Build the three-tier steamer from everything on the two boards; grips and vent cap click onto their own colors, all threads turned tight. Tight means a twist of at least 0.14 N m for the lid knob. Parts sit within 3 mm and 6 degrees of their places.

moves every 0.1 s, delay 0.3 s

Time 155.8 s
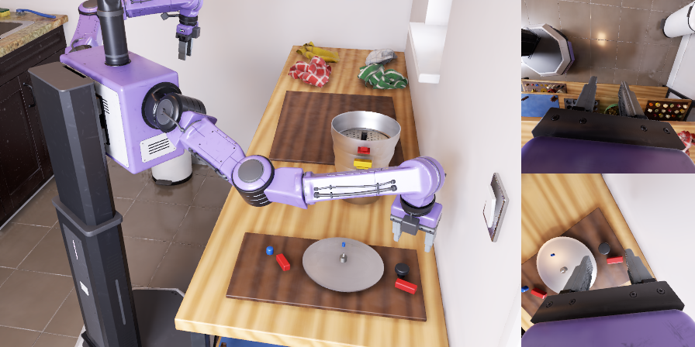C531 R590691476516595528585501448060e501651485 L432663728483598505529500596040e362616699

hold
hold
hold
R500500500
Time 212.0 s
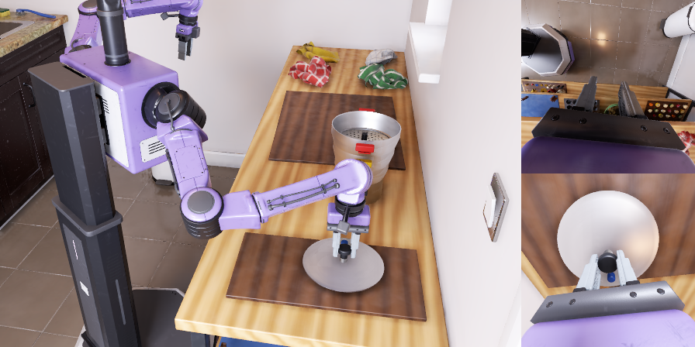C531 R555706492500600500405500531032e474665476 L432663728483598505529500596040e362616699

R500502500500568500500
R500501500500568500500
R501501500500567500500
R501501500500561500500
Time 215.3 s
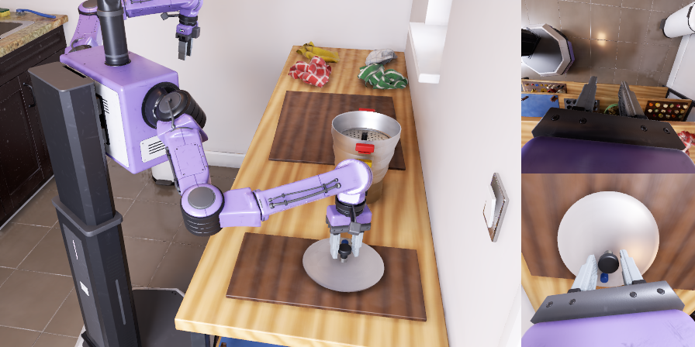C531 R555706492500600499406500466043e474658473 L432663728483598505529500596040e362616699

R499500500500433501500
R500500500500433500500
R500500500501434500500
R500500500501434500500
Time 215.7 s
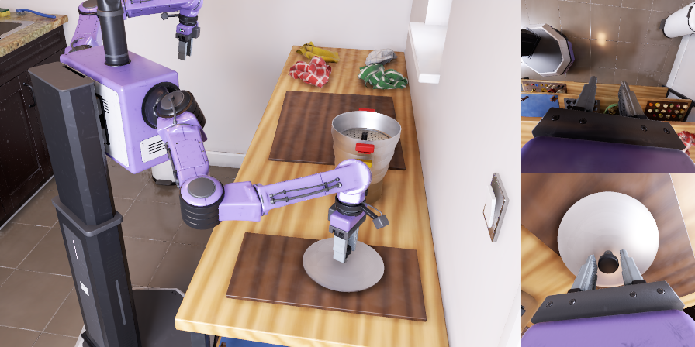C531 R555706492500600499458499409043e474651471 L432663728483598505529500596040e362616699

R500500500500434500500
R500500500500434500500
R500499500500433500500
R500500500500433500500
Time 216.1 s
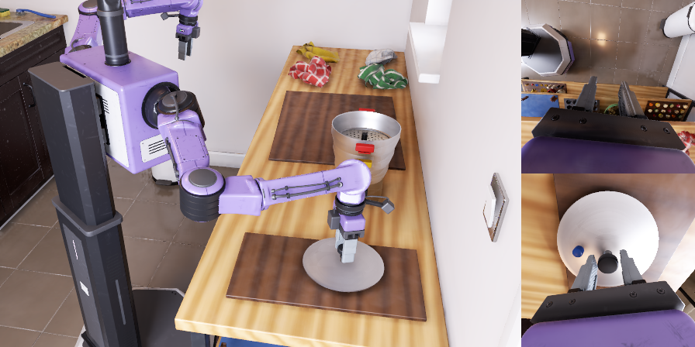C531 R555706492500600500526500403043e474647470 L432663727483598505529500596040e362616699

R500500500500433500500
R500500500500434501500
R500500500500437501500
R500500500500443500500
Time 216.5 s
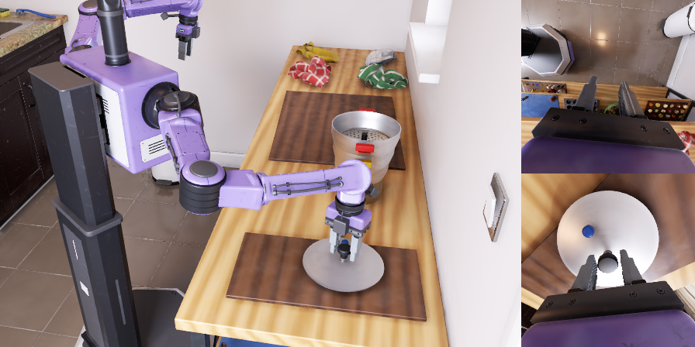C531 R555706492500600500587500450043e474642470 L432663728483598505529500596040e362616699

R499500500500457500500
R499500499500475500500
hold
hold
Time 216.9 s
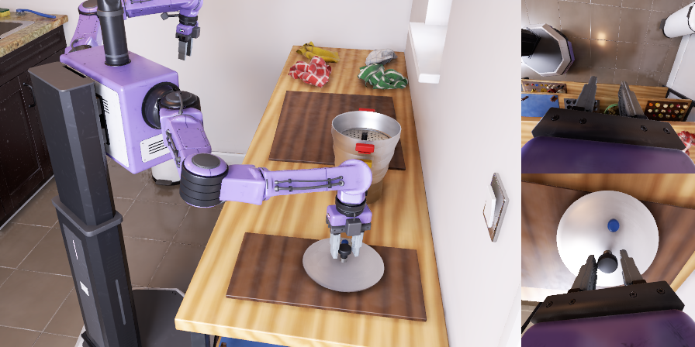C531 R555706492500600500597500523043e475638470 L432663728483598505529500596040e362616699

R500499500500500500460
R500499500500501500460
R500500500500501500460
hold
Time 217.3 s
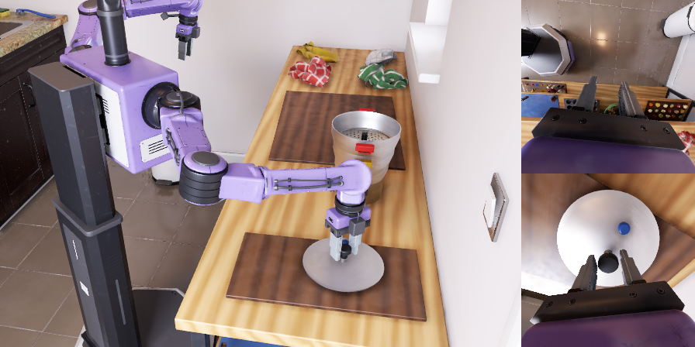C531 R555706492500600500590500544043e475637470 L432663727483598505529500596040e362616699

R500500500500508500500
R500500500500523500500
R500501500500541500500
R500501500500555500500
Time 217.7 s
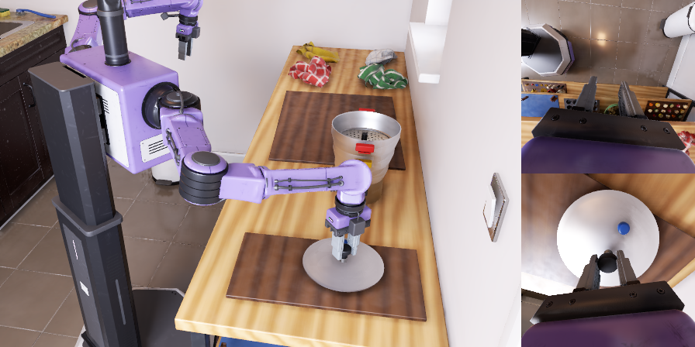C531 R555706492500600500590500543032e475637470 L432663728483598505529500596040e362616699

R500501500500563500500
R500502500500566500500
R500502500500567499500
R501502500500567499500
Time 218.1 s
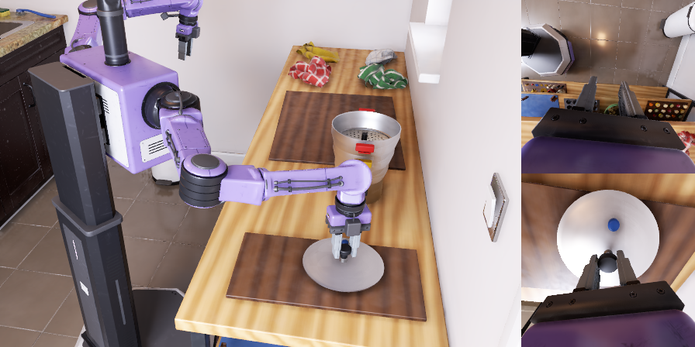C531 R555706492500600500600500505032e475639470 L432663727483598505529500596040e362616699

R501502500500568500500
R501502500500568500500
R501502500499568499500
R501502500499568499500
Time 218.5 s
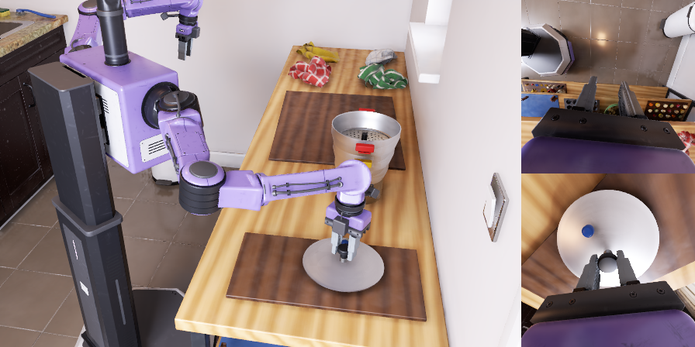C531 R555706492500600500574500433032e474644470 L432663728483598505529500596040e362616699

R501502500499568500500
R501502500499568500500
R501502500499568500500
R500502499499568500500
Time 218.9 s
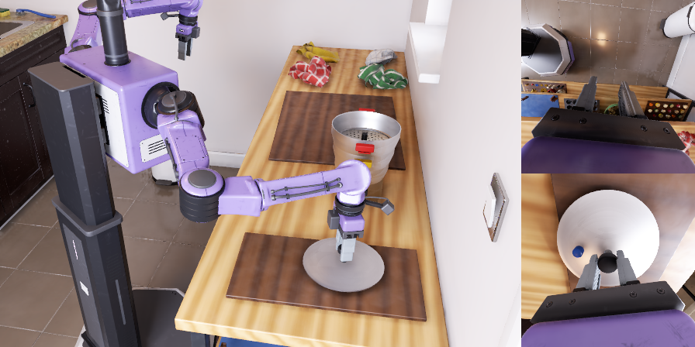C531 R555706492500600500503500400032e474649471 L432663728483598505529500596040e362616699

R500502499499568500500
R500502499499568500500
R500502500499568500500
R500502500500568500500
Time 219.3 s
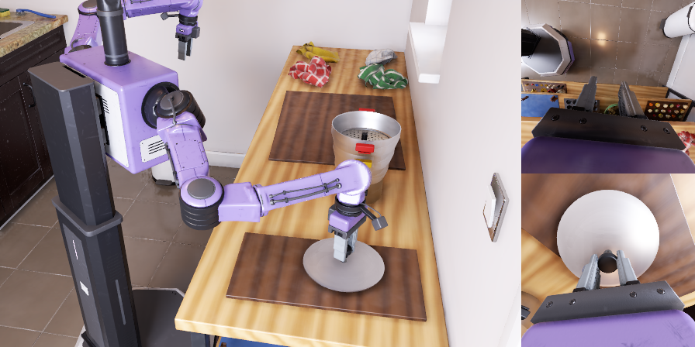C531 R555706492500600500430500429032e474655472 L432663728483598505529500596040e362616699

R500502500500567500500
R500502500500567500500
R500502500500568500500
R500502500500568500500
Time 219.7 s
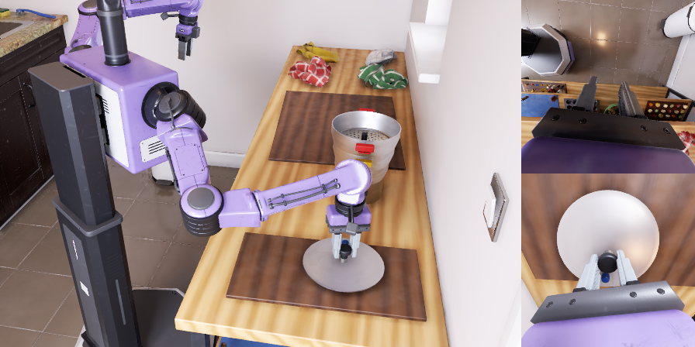C531 R555706492500600500400500502032e474661474 L432663728483598505529500596040e362616699

R500502500500568500500
R500502500500568500500
R500502500500568500500
R500501500500568499500
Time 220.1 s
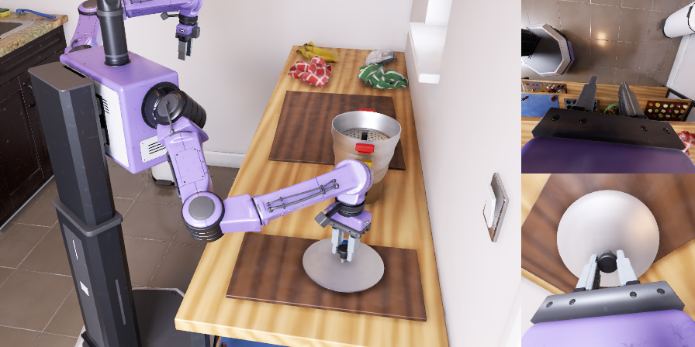C531 R555706492500600500432500573032e474668477 L432663728483598505529500596040e362616699

R500501500500564499500
R501500501500558499500
R501500501500543500500
R500500501500525500500
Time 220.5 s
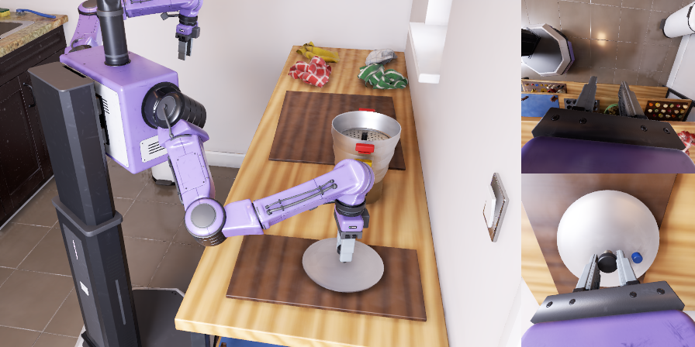C531 R555706492500600500515500599032e475676482 L432663727483598505529500596040e362616699

R500500500
hold
hold
R500500500500500500511
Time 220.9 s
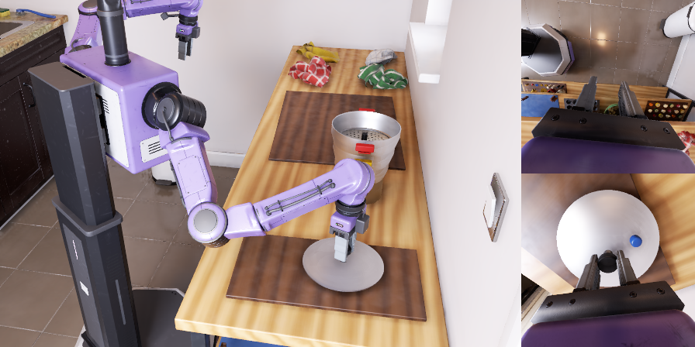C531 R555706492500600500559500581032e476679485 L432663728483598505529500596040e362616699

hold
hold
hold
R500500500500498500500
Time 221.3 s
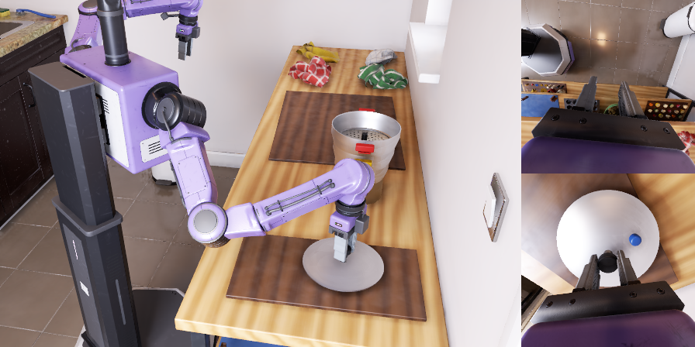C531 R555706492500600500559500581043e476679485 L432663728483598505529500596040e362616699

R500500500500485500500
R500500500500468500500
R500500499500451500500
R500500500500441500500
R499500500500435500500
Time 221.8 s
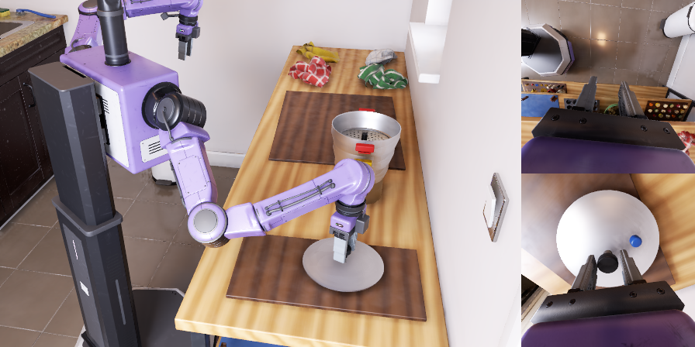C531 R555706492500600500552500586043e476678485 L432663728483598505529500596040e362616699

R500500500500433500500
R500500500500433500500
R500500500500433500500
R500499500500433500500
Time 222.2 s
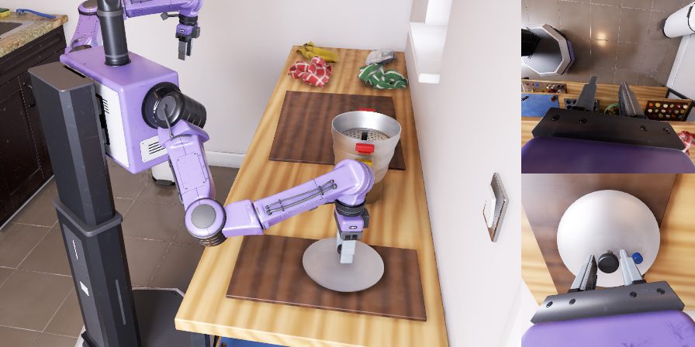C531 R555706492500600500485500599043e475674481 L432663727483598505529500596040e362616699

R500499500500432500500
R500499500500432500500
R500500500500432500500
R500500500500433500500
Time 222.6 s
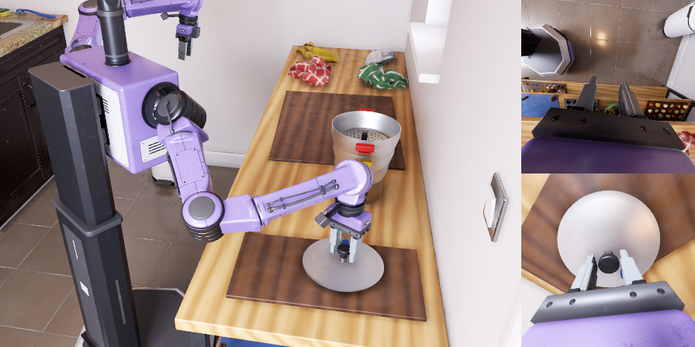C531 R555706492500600500418500558043e474667477 L432663727483598505529500596040e362616699

R500500500500433500500
R500500500500433500500
R500500500500432500500
R500500500500432500500
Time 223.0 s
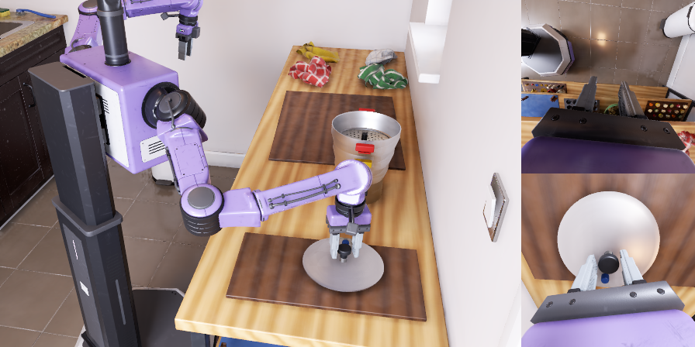C531 R555706492500600500402500481043e474660474 L432663727483598505529500596040e362616699

R500500500500432500500
R499500500500432501500
R500499500500432500500
R500499500500433500500
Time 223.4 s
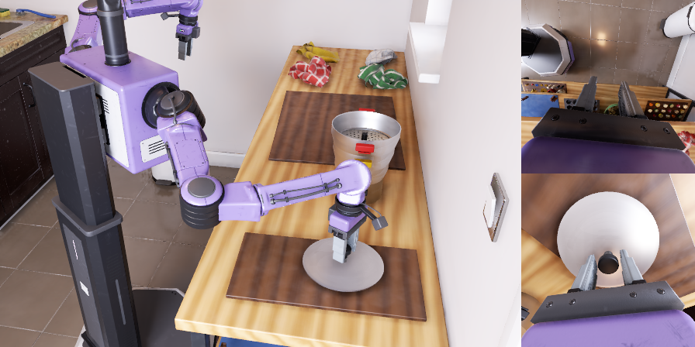C531 R555706492500600500454500411043e474652471 L432663728483598505529500596040e362616699

R500500500500433500500
R500500500500433501500
R500500500500432501500
R500500500500432500500
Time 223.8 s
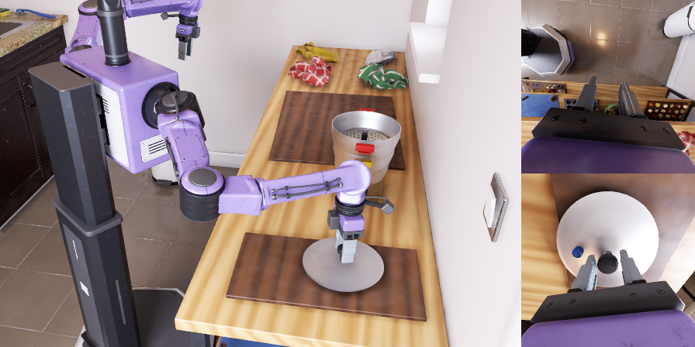C531 R555706492500600499523499403043e474648470 L432663728483598505529500596040e362616699

R500500500501432500500
R500500500501432500500
R500500500500433500500
R500500500500439500500
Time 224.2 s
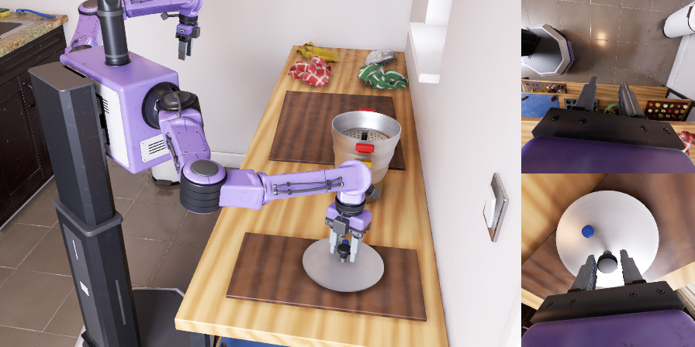C531 R555706492500600499586500449043e475642470 L432663728483598505529500596040e362616699

R500499500500448500500
R500500499500466500500
hold
hold
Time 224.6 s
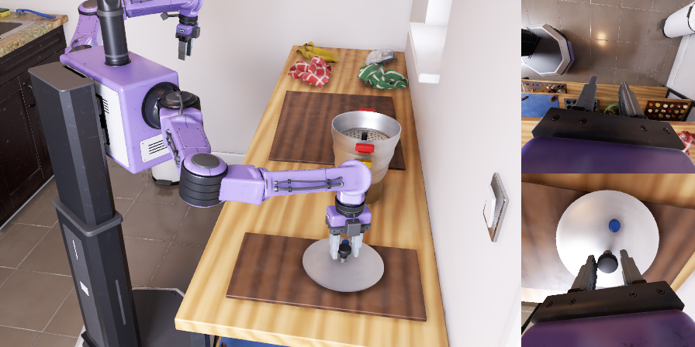C531 R555706492500600500595500530043e475638470 L432663728483598505529500596040e362616699

R500500500500499500460
R499499500500500500460
R500499500500500500490
R500499500500500500490
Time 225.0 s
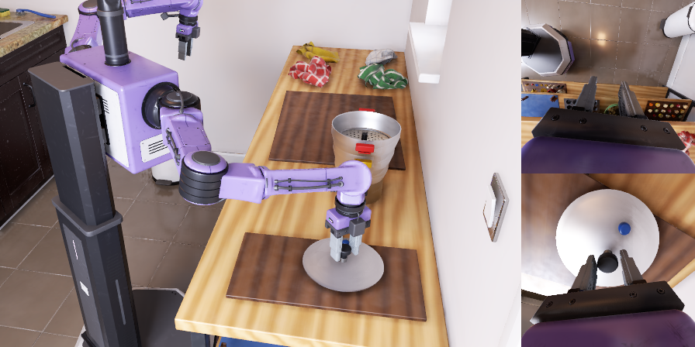C531 R555706492500600500590500544037e475637470 L432663727483598505529500596040e362616699

R500499500500503500490
R500500500500516500500
R499500500500532500500
R499500500500548500500
R500501500500559500500
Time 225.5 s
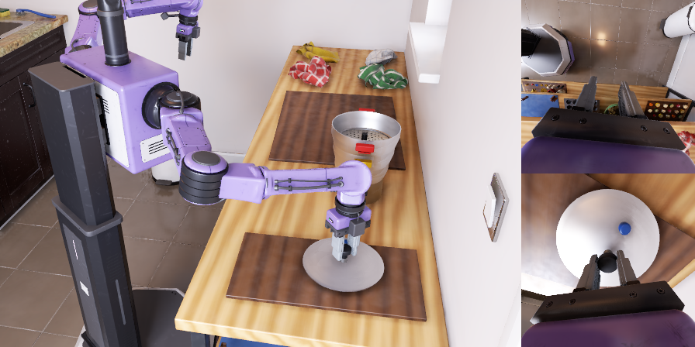C531 R555706492500600500590500543032e475637470 L432663727483598505529500596040e362616699

R500501501500565500500
R500502501500567500500
R500502500500568500500
R500502500500568500500
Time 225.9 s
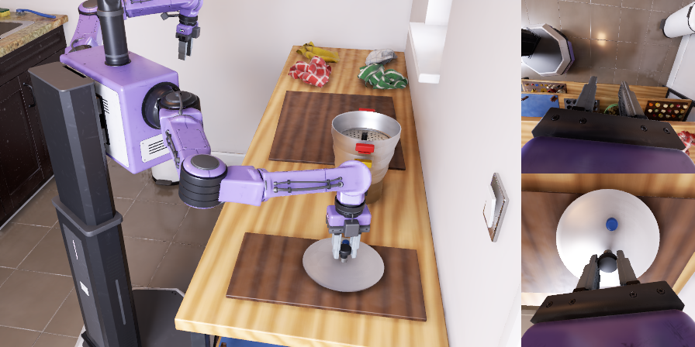C531 R555706492500600500600500497032e475640470 L432663727483598505529500596040e362616699

R501502500500568500500
R501502500500568500500
R501502500500568500500
R501502499500568500500
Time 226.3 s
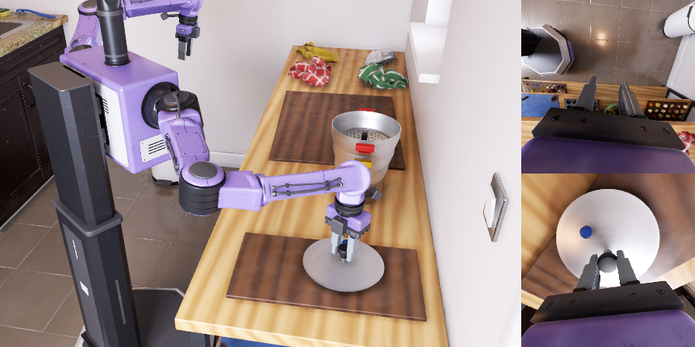C531 R555706492500600500559500419032e474646470 L432663728483598505529500596040e362616699

R501502499500568500500
R500502499500568500500
R500502499499567500500
R500502500499567500500
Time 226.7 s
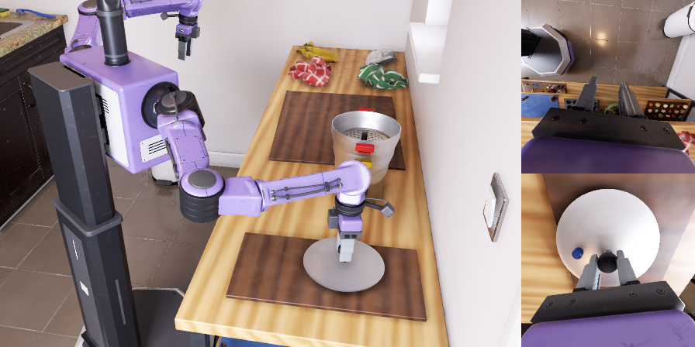C531 R555706492500600500493500400032e474649471 L432663728483598505529500596040e362616699

R500502500500568500500
R500502499500568500500
R500502499500568500500
R500502499500568500500
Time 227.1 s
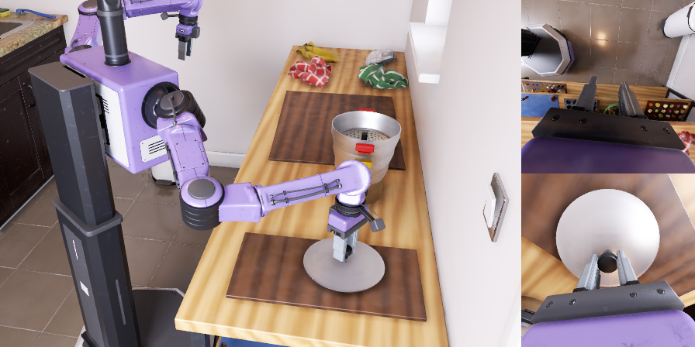C531 R555706492500600500423500436032e474655472 L432663728483598505529500596040e362616699

R500502500500568500500
R499502500500568500500
R499502500500568500500
R500502500500568500500
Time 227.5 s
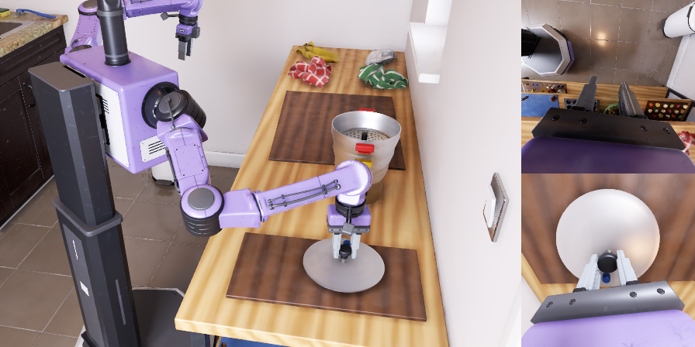C531 R555706492500600500401500511032e474662474 L432663728483598505529500596040e362616699

R500502500500568500500
R500501500500568500500
R500501500500568500500
R500501501500567500500
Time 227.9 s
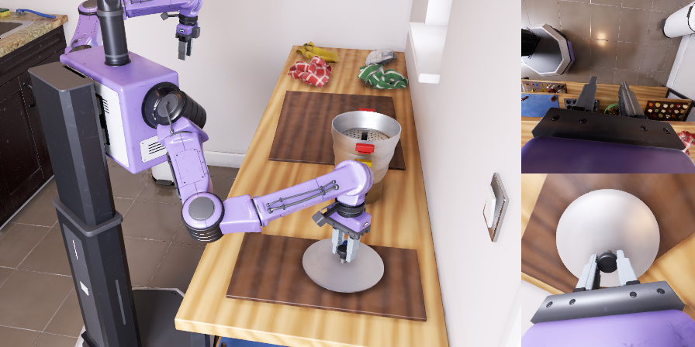C531 R555706492500600500439500579032e474668478 L432663728483598505529500596040e362616699

R500500501500561500500
R500500501500552500500
R500500500500534500500
hold
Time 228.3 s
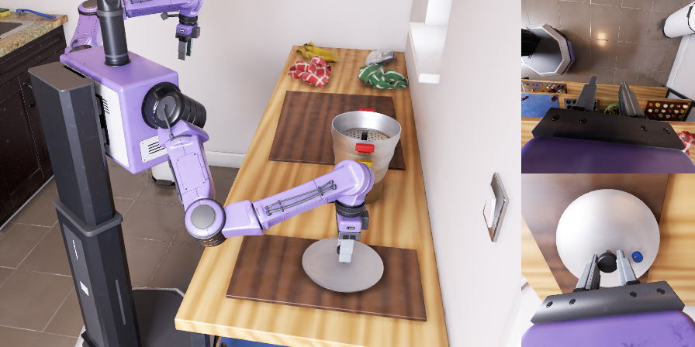C531 R555706492500600500524500597032e475676483 L432663727483598505529500596040e362616699

hold
hold
hold
R500500500499500500511
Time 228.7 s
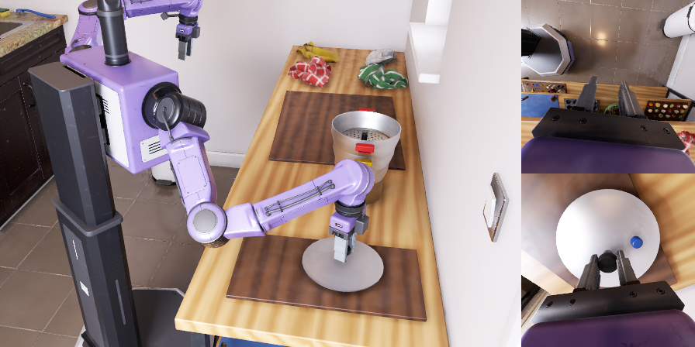C531 R555706492500600500558500581032e476678485 L432663728483598505529500596040e362616699

hold
hold
R500500500500500500500
R500500500500492500500
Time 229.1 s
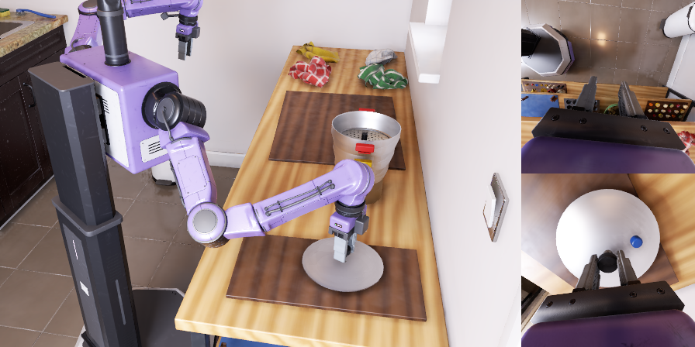C531 R555706492500600500559500581043e476678485 L432663728483598505529500596040e362616699

R500500500500478500500
R500500500500462500500
R500499500500449500500
R500500500500441500500
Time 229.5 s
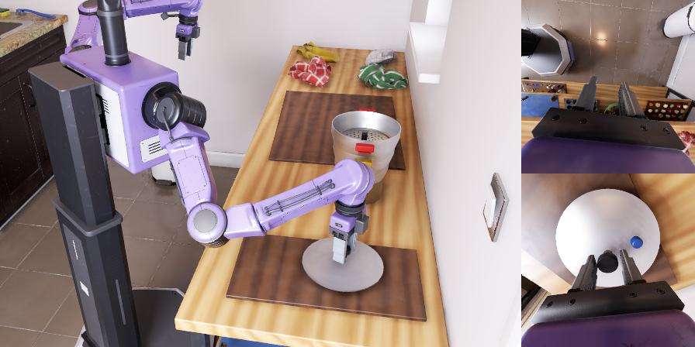C531 R555707492500600499552501586043e476678484 L432663728483598505529500596040e362616699

R500500500500438501500
R500500500500437501500
R500500500500437501500
R500499500501437500500
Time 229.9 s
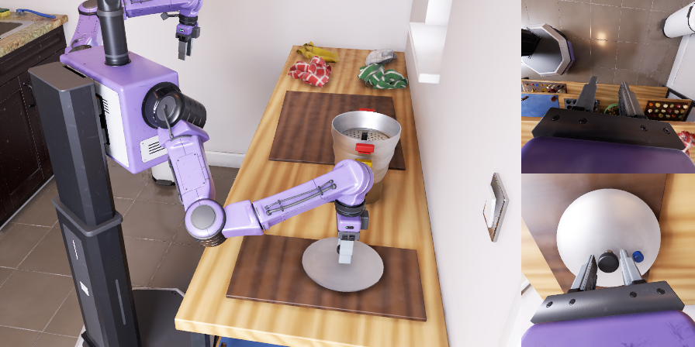C531 R555707492500600499489501599043e475673480 L432663727483598505529500596040e362616699

R500499500501436500500
R500500500501436500500
R500500500500436500500
R500500500500437500500
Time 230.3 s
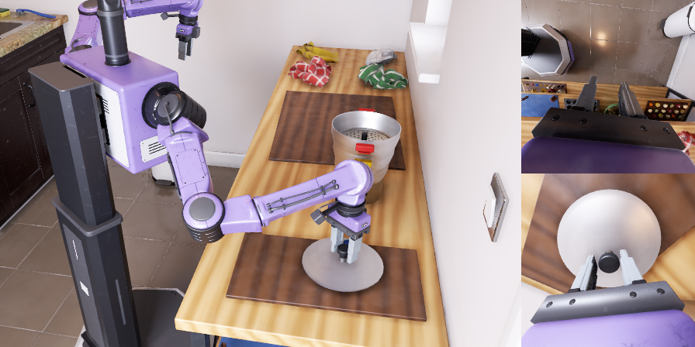C531 R555706492500600500431500572043e474668477 L432663728483598505529500596040e362616699

R500500500500437500500
R500500500500437500500
R500500500500437500500
R500499500500440500500
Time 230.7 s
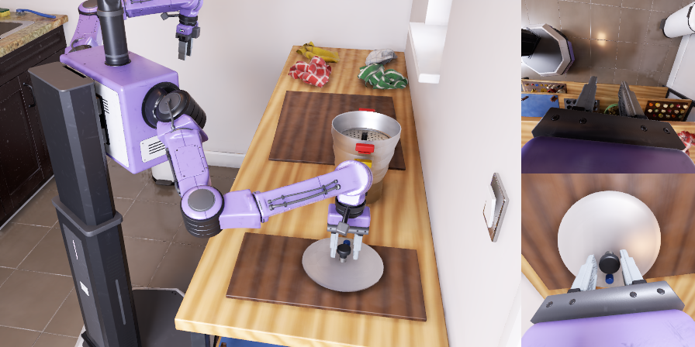C531 R555706492500600500400500504043e474661474 L432663727483598505529500596040e362616699

R500499500500446500500
R500500500500459500500
R499500500500476500500
hold
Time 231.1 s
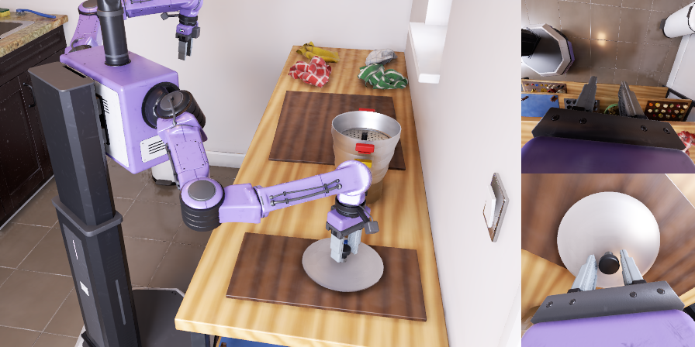C531 R555706492500600500428500431043e474654472 L432663727483598505529500596040e362616699

hold
R500500500500500500460
R500500500500500500460
R500500500500500500463
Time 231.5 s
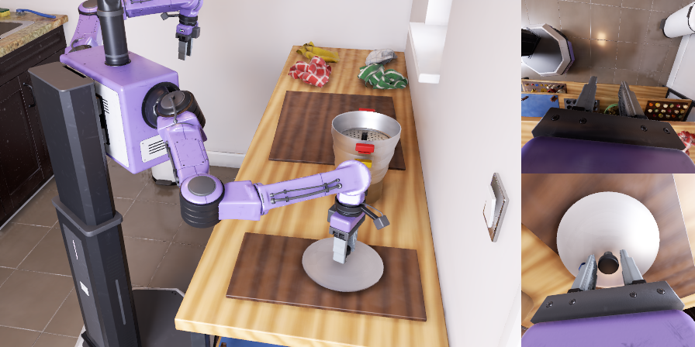C531 R555706492500600499444499417043e474652471 L432663727483598505529500596040e362616699

hold
R500502500
R500505500
R500507500500508500500
R500507500500522500500
R500507500500539500500
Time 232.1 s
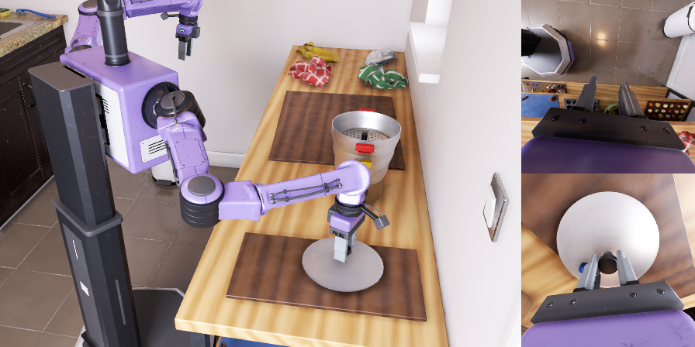C531 R555706492500600499444499417032e474652471 L432663728483598505529500596040e362616699

R500507500501552500500
R500507500501559500500
R501507500501563500500
R501507500500564500500e499525509
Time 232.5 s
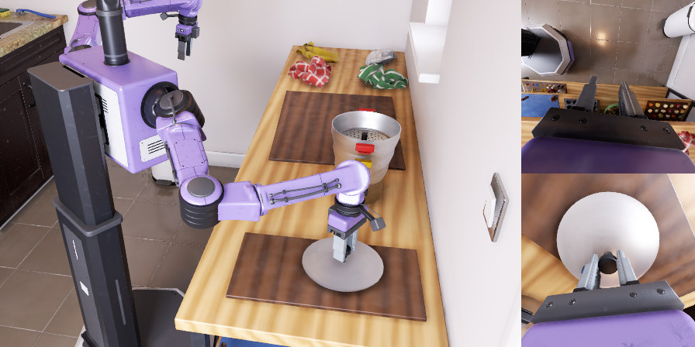C531 R555706492500600499428499430032e474654472 L432663728484599505529500596040e362616699

R501507500500564500500e499525509
R501507500500564499500
R501507500500564499500
R502507500500564499500
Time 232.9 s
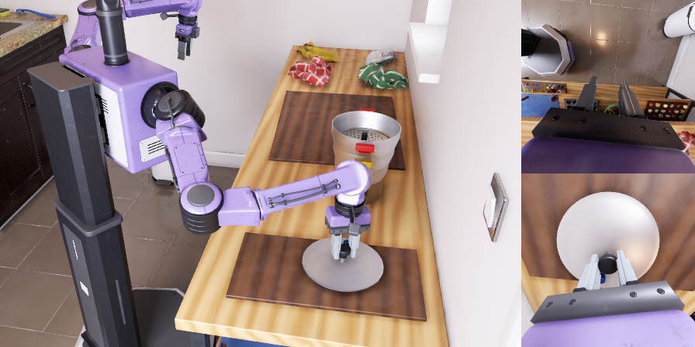C531 R555706492500600499400500494032e474660474 L432663728484599505529500596040e362616699

R502507500500564499500
R502507500500564499500
R502507500500565499500
R502507499500565499500
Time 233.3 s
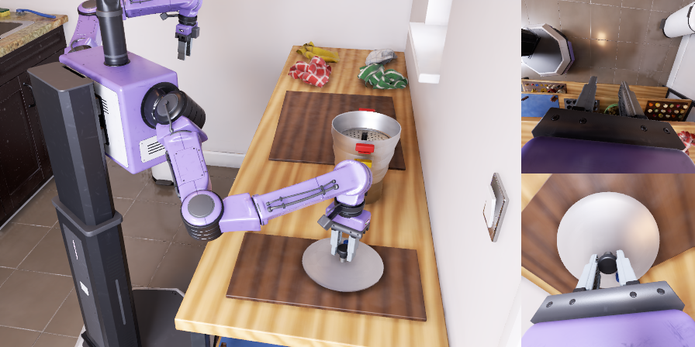C531 R554707492499600499423500564032e474667477 L432663728484599505529500596040e362616699

R502507499500564500500
R502507499500561500500
R502507499500555500500
R502507499500543500500
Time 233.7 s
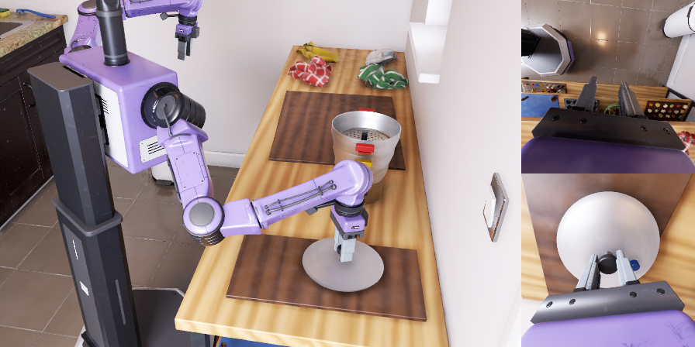C531 R554707492500600500487500599032e475673480 L432663728484599505529500596040e362616699

R501507499500526501500
hold
hold
hold
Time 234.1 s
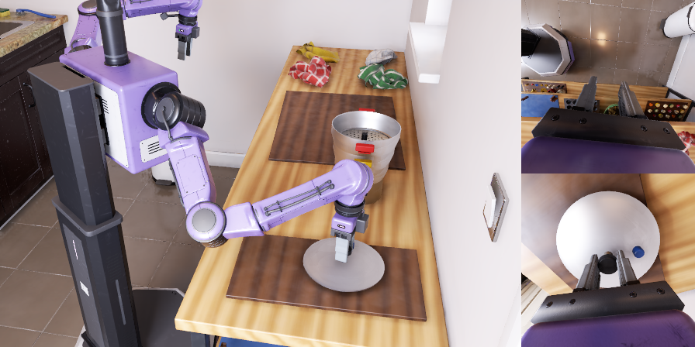C531 R555707492501600500549500587032e476678484 L432663728484598505529500596040e362616699

R500499499
R500489499500501501500
R502471500500494500500
R504452502500483500500
R507439506500472500500
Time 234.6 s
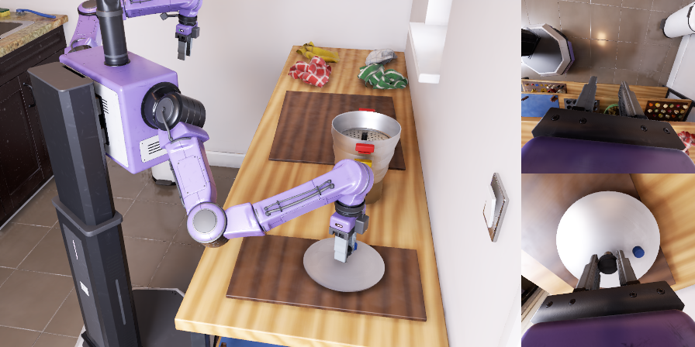C531 R555707492500600500556500583032e476679485 L432663728484598505529500596040e362617699

R511436509500463500500
R517441512500459500500
R520448514500457500500e525451494
R523454516500457500500e525454499
